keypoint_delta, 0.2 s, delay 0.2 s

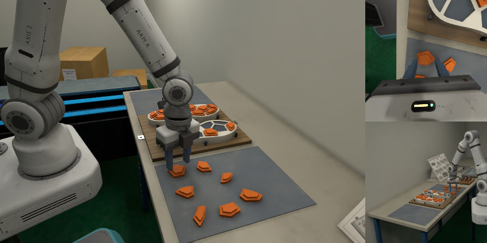R -5 430 521, 1 100 0, 81 0 59, 47. Base. Camera 456, 1 50 87, 100 -2 0

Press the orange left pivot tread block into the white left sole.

R500514500501500500501500500 B500500500
